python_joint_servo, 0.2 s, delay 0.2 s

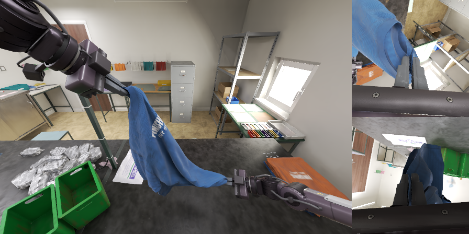R joints 74 79 -116 105 -1 31 39, 469 -215 252, 37 82 -42, -92 29 -26, 4. L joints 153 56 -100 112 -75 26 69, 475 156 714, 61 -36 -71, 78 13 61, 4. Torso joints 937. Base. Head 0 32. Camera 145 -1 830, 85 0 -53, 0 -100 0
right.servo_j([1.300, 1.379, -2.017, 1.824, -0.011, 0.549, 0.682])
right.gripper.move(0.004)
left.servo_j([2.678, 0.974, -1.747, 1.946, -1.305, 0.454, 1.203])
left.gripper.move(0.004)
torso.move(0.937)
base.move(0.000, 0.000, 0.000)
head.move(0.001, 0.560)

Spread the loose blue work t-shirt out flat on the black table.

right.servo_j([1.438, 1.614, -1.905, 1.974, -0.275, 0.521, 0.533])
right.gripper.move(0.000)
left.servo_j([2.608, 1.208, -1.778, 2.062, -1.291, 0.407, 1.080])
left.gripper.move(0.000)
head.move(0.001, 0.562)
